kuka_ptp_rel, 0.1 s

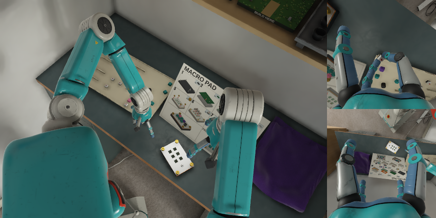R joints 122 17 -60 52 109 -115 -21, 419 35 559, 0 0 -100, -1 100 0, 126, tips 0 -73 123, 72 0 123, 0 72 123, -72 0 123. L joints 72 84 -113 126 -114 49 -96, 291 386 78, -1 1 -100, -94 -34 0, 10, tips 0 11 123, 83 0 119, 0 -12 123, -83 0 118. Torso joints 473. Base. Camera 194 -184 1245, 15 46 -88, 97 -25 4

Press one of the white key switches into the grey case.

R: PTP_REL {A1 0.18, A2 -0.09, A3 0.00, A4 -0.43, A5 -0.01, A6 -0.15, A7 -0.25}
L: PTP_REL {A1 1.25, A2 -4.49, A3 1.36, A4 -1.71, A5 1.97, A6 1.48, A7 0.69}
L: GRIP(0.0)
SET_torso({t1 -1.4})
